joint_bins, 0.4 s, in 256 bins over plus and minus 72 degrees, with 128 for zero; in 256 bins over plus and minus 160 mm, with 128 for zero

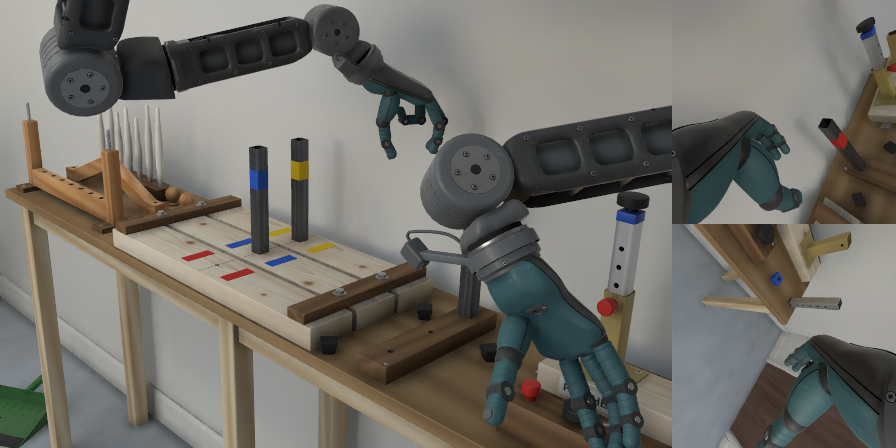R joints 0 44 -121 121 13 -104 154, -235 -246 197, -76 -11 -64, 45 -79 -41, 96, tips 15 -12 123, 21 106 124, 4 106 125, -13 107 122. L joints 9 30 -51 122 27 -56 -8, 358 -17 283, 15 -9 -99, -42 90 -14, 49, tips 15 -15 124, 24 -79 126, 6 -79 125, -10 -40 66. Torso joints 611. Base. Camera -816 -216 565, 91 25 -33, 27 -96 1

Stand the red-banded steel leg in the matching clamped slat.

128 128 128 128 128 128 128 255 128 128 128 128 128 128 128 128 128 128 128 128 120 102 123 122 90 109 156 140 128 129 128 128 127 128 128 128 128 128 128 128 128 128 128 128
